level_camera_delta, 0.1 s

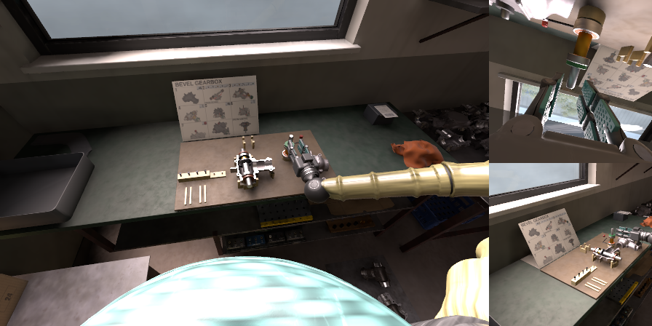R 216 589 608, -14 5 99, -99 -1 -14, 35. Base. Head -2 49. Camera 733, 0 75 66, 100 0 0

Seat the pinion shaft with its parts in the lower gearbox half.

R496500508500500500500 B500500500 E500500
